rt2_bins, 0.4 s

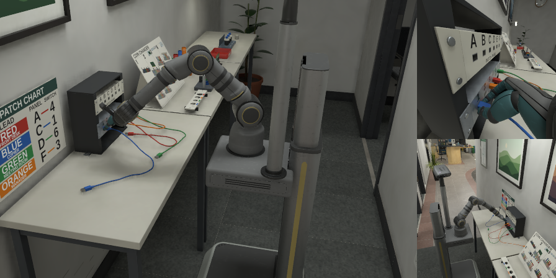R 610 42 100, 71 1 -71, 1 -100 0, 1, tips 12 31 103, 13 51 105, 5 38 52. Base. Camera -102 1437 797, 19 -88 -44, -98 -22 2

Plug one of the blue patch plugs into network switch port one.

0 123 125 129 128 128 128 248 123 105 139 123 153 141 128 128 128 128 128 128
